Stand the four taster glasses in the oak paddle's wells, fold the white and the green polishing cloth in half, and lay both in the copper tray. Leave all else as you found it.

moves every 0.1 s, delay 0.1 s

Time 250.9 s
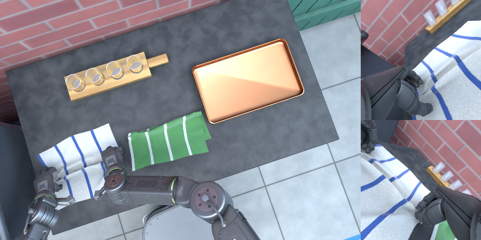C585 R440775241498600503457497590000t513536602i517546606m504548604r489541603l477543592e520699215 L390777223500600501545501410046t512490604i517432606m503431605r490433602l477433591e393692139

Lt501499500i500505500m500505500r500505500l500506500
L501503499t501500500i500505500m500505500r500505500l500506500
Li500506500r500506500l500505500
Lm500505500r500505500l500505500
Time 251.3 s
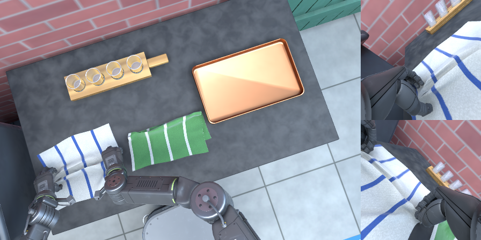C585 R440775241498600503457497590000t513536602i517546606m504548604r489541603l477543592e520699215 L390777223500600501544501410043t512490604i517435606m503434605r490439602l477440591e393692139

L502504498i500506500m500505500r500506500l500505500
Li500507499m500505500r500506500l500505500
Li500505499m500501500r500506500l500505500
L502503497t501491499i500507498m501503499r500498500l500496500
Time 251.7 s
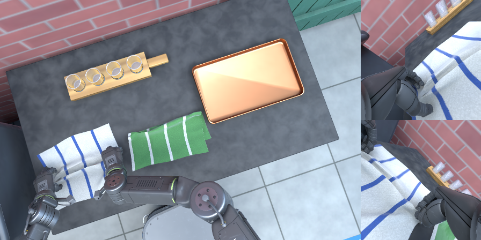C585 R440775241498600503457497590000t513536602i517546606m504548604r489541603l477543592e520699215 L390777223499600502545502410043t512492604i517437606m503436606r490446602l477446591e393692138

Lt502482498i500508498m501506499
Lt503474495i500510497m501509498
L501503499i500509498m500510498r500499500l500499500
Lt502483495i500507498m500512498r500503500l500503500
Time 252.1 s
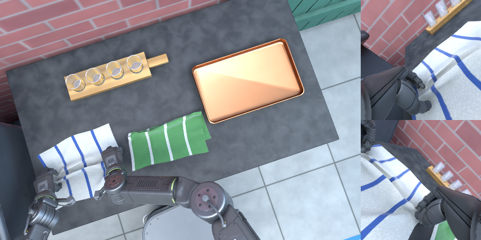C585 R440775241498600503457497590000t513536602i517546606m504548604r489541603l477543592e520699215 L390777223499600502544502410025t513479603i517447603m504435605r490445602l477442592e393692138

L502503498t501492498i500506499m500512499r500504500l500505500
Lt500495499i500505499m500512499r500505500l500505500
Lt500495499i500506499r500504500l500504500
L502504497t500493498i500507498m500511498r500504500l500504500
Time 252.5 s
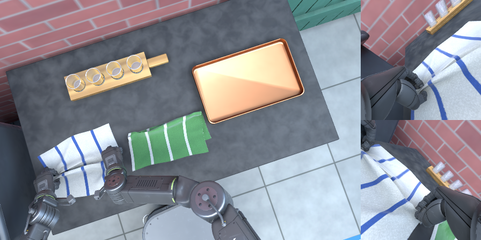C585 R440775242498600503457497590000t513536602i517546606m504548604r489541603l477543592e520699215 L390777223499600502544502410007t514466600i517452603m503440605r490448603l476447592e393693138

Li500508498r500503500
Lt500492497m500508499r500503500l501503500
Lt500491497i499509498m501506499r500503500l501503500
Lt500490496i499510497m501506499r500503500l500503500
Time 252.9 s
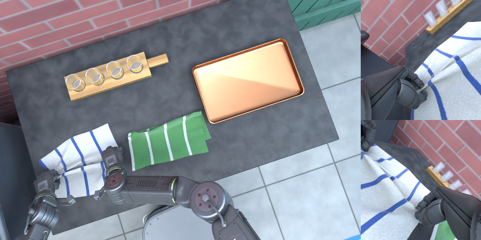C585 R440775241498600503457497590000t513536602i517546606m504548604r489541603l477543592e520699215 L390777223499600502545502411003t515466601i518453604m503448604r490452603l477451592e393693138

Lt500489496
Li499511497m500506499r500503500l500502500
Lt500488495l500502500
L502504498t501487495i499512496m500506498l500502500
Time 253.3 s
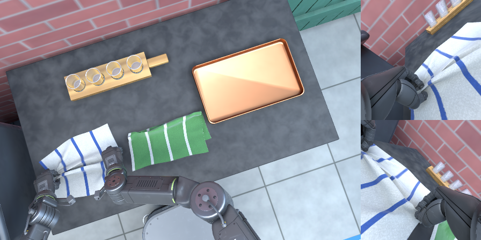C585 R440775241498600503457497590000t513536602i517546606m504548604r489541603l477543592e520699215 L390777223500600502545502411002t514467602i517454604m504450604r489455603l477454592e393693138

R501496500 L501501498t501486495i500512496m500506498r500502499l500502500
R501492500 L501496498t501485494m500506498l500502500
R501486500 L501488498i500513495m500507498r500502500
R501482499 L502480498t501484494r500502500l500502500
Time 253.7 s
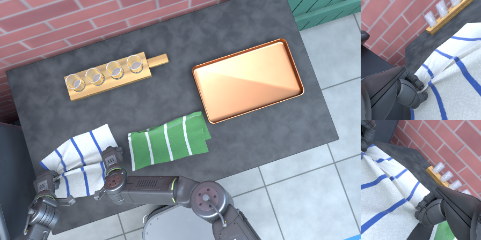C585 R440774241498600503457497590000t513536602i517546606m504548604r489541603l477543592e520699215 L390776223500600502545502410002t514467602i517455605m503451605r489457602l476456592e393692138

R502481499 L502475499i499513495m501506498r500502500
R502483499 L502478499t501483493i499514495r500502500l500502500
R502489499 L501485499m501506498r500502500
Li500515495l501502500
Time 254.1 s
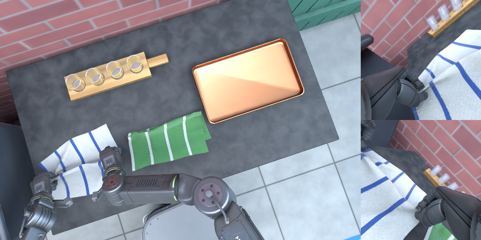C585 R440768241498600503457497590000t513536602i517546606m504548604r489541603l477543592e522696218 L391770223500600502545502411000t514467603i516455606m504454605r489459602l476458592e390689136

R501498499 Lt502482492i503515494r500502500
Lm500506498
Lt502481492i503515494
hold
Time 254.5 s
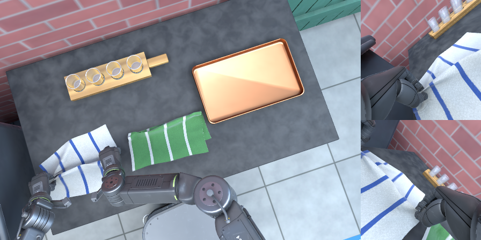C585 R440767241498600503457497590000t513536602i517546606m504548604r489541603l477543592e522695218 L390768223500600501545501410000t513468603i514456606m504455605r489461603l477460592e390688136

hold
Lt502480492
hold
R501493500 L502493500
R501483500 L502483500i503516493m501506497
R501469500 L501468500
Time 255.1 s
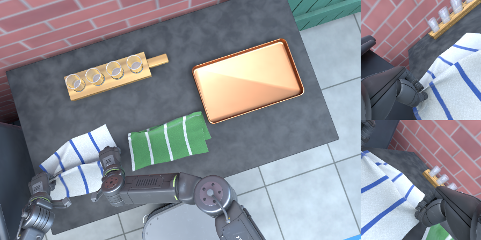C585 R440766241498600503457497590000t513536602i517546606m504548604r489541603l477543592e522695219 L390767223500600501545501411000t513467604i514455606m503456605r489461603l477460592e390688136

R501457499499500500500 L501455500499500500500
R503449499498500499500e505467518 L502445499e489473493
R506445500e504456521 L504441499e489471493
R515448501e511455522 L513444499499501500500
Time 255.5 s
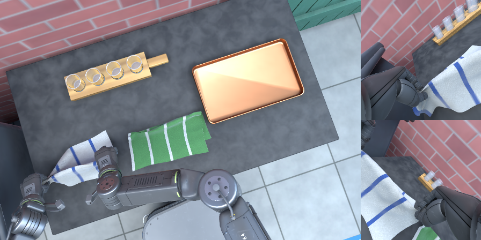C585 R440752241499600501457498590000t513536602i517546606m504548604r489541603l477543592e524689223 L391753223500600501545501411000t513467604i514455606m504456605r489461603l477460592e387682133

R526455501499499499500e523458522 L526450499
R539467502e534468520 L540463499499503500500
R549478503499499499500 L552478500500504500500
R556488504499499499500 L559490500500505500500
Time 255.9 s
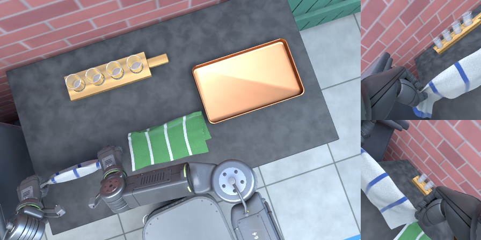C585 R449738242499600501456499590000t513536602i517546606m504548604r489541603l477543592e531675231 L399737223500600500543500410000t513467604i514455606m504456605r489461603l477460592e384675132

R559495504499499499500 L561497500500505500500
R559498504 L561499499500505500500
R560500504500499499500 L561500499500505500500
R560501504500498500500 L562500499500505500500e513510530
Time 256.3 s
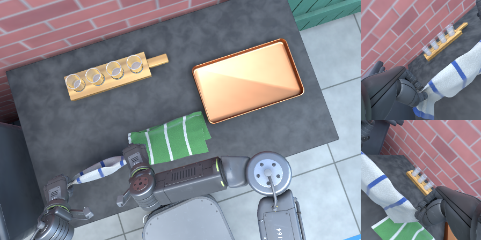C585 R468736244500600501455499589000t513536602i517546606m504548604r489541603l477543592e549670235 L419736223499600500538501407000t513467604i514455606m504456605r489461603l477460592e387677137

R560501504 L562500499499505499500
R560501504 L562499499500505499500e518508535
R560501504499499499500 L562499499500504500500e520500540
R560501503499499499500 L561499499500505500500e523489546
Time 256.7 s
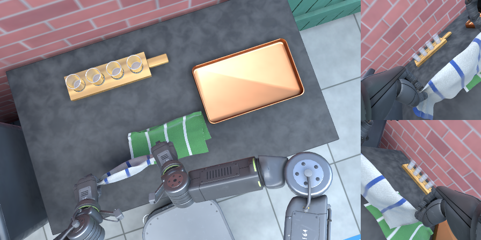C585 R488736245499600501454499589000t513536602i517546606m504548604r489541603l477543592e569669234 L440736223500600500533500405000t513467604i514455606m504456605r489461603l477460592e391681148

R559501503 L561500498500505500500e526479550
R558500503500499500500 L560500498500505500500e531475551
R558500503500498500500 L560500498500505500500e536472551
R557500503 L559500499500504500500e542470550
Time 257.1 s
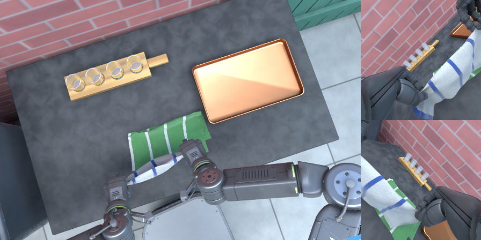C585 R508736247499600500452500588000t513536602i517546606m504548604r489541603l477543592e588666228 L461736223500600500527500404000t513467604i514455606m504456605r489461603l477460592e400676164

R555500503 L557500498499504499500e547467547
R546500502 L548499499500504500500e544471538
R536500501500499499500 L537499498e536480527
R522500500 L523499498500502500500e522490515
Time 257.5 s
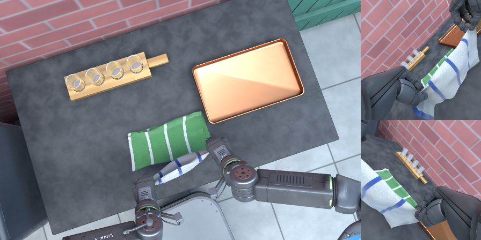C585 R526737248499600500451500587000t513536602i517546606m504548604r489541603l477543592e605664217 L479737223500600500523500403000t513467604i514455606m504456605r489461603l477460592e415666180

R510499500
hold
R500499499
hold
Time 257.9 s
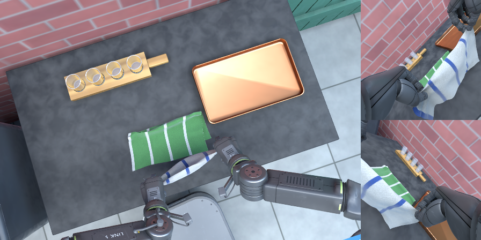C585 R530737248500600500450500587000t513536602i517546606m504548604r489541603l477543592e609663212 L483736222500600500522500402000t513467604i514455606m504456605r489461603l477460592e420663183

hold
hold
hold
R498499498 L498500499
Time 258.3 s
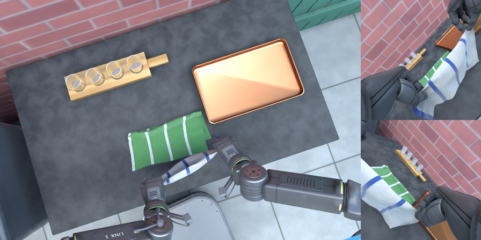C585 R530737248500600500450500587000t513536602i517546606m504548604r489541603l477543592e610663212 L484736222500600500522500402000t513467604i514455606m504456605r489461603l477460592e420663183

L497500498
hold
hold
hold
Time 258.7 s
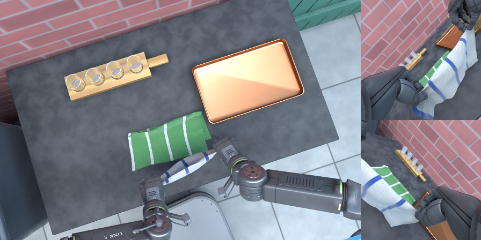C585 R529737248500600500450500587000t513536602i517546606m504548604r489541603l477543592e609663212 L483737222500600500522500402000t513467604i514455606m504456605r489461603l477460592e420663183

L500499499
hold
B502495498
B507486493
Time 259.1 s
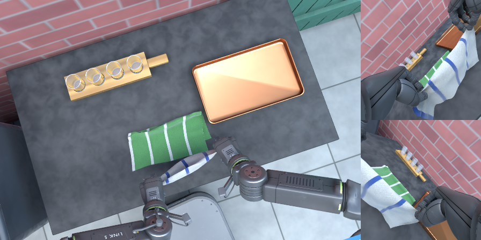C585 R530737248500600500450500587000t513536602i517546606m504548604r489541603l477543592e609663212 L483737222500600500522500402000t513467604i514455606m504456605r489461603l477460592e420663183

B513474486
B519463480
B523453476
B526447473
